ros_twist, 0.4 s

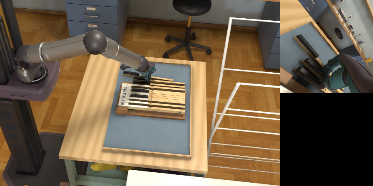R 589 265 46, 25 0 -97, -1 100 0, 5, tips 15 37 124, 23 57 126, 6 57 125, -10 40 63, -21 39 57. Base. Camera 685 -1218 1456, -6 69 -72, 99 11 2

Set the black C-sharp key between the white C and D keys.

twist: {linear: {x: 0.000, y: 0.001, z: 0.124}, angular: {x: 0.01, y: -0.07, z: 0.00}}
gripper: {position: 0.000}
thumb: {thumb_x: 0.000, thumb_y: 0.000, thumb_z: 0.000}
index: {index_x: 0.000, index_y: 0.000, index_z: 0.000}
middle: {middle_x: 0.000, middle_y: 0.000, middle_z: 0.000}
ring: {ring_x: 0.000, ring_y: 0.000, ring_z: -0.007}
little: {little_x: -0.001, little_y: 0.001, little_z: -0.006}
cmd_vel: {linear: {x: 0.000, y: 0.000}, angular: {z: 0.000}}
